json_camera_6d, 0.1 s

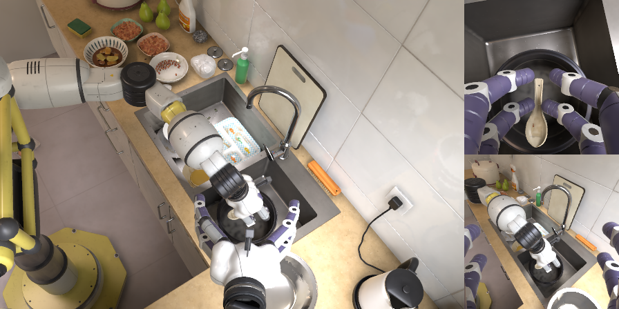R 35 146 1040, 4 -53 85, 100 6 -1, 202, tips 29 -117 235, 29 116 235, -29 116 235, -29 -116 235. L 85 199 1584, 30 35 89, 38 81 -45, 24, tips 29 25 235, 29 -25 235, -29 -24 236, -29 11 232. Camera 1648, 9 -51 -86
{"right": {"position": [0.035, 0.146, 1.040], "rotation": [0.049, -0.844, -0.533, 0.998, 0.062, -0.007], "gripper": 0.202, "thumb": [0.029, -0.117, 0.235], "index": [0.029, 0.116, 0.235], "middle": [-0.029, 0.116, 0.235], "ring": [-0.029, -0.116, 0.235]}, "left": {"position": [0.085, 0.199, 1.584], "rotation": [0.878, -0.466, -0.108, 0.376, 0.812, -0.447], "gripper": 0.024, "thumb": [0.029, 0.025, 0.235], "index": [0.029, -0.025, 0.235], "middle": [-0.029, -0.024, 0.236], "ring": [-0.029, 0.011, 0.232]}}

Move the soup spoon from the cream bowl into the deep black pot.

{"right": {"position": [0.035, 0.146, 1.041], "rotation": [0.049, -0.844, -0.533, 0.998, 0.062, -0.007], "gripper": 0.202, "thumb": [0.029, -0.117, 0.235], "index": [0.029, 0.116, 0.235], "middle": [-0.029, 0.116, 0.235], "ring": [-0.029, -0.116, 0.235]}, "left": {"position": [0.083, 0.214, 1.610], "rotation": [0.879, -0.466, -0.107, 0.376, 0.811, -0.448], "gripper": 0.024, "thumb": [0.029, 0.024, 0.235], "index": [0.029, -0.025, 0.235], "middle": [-0.029, -0.013, 0.233], "ring": [-0.029, -0.001, 0.226]}}
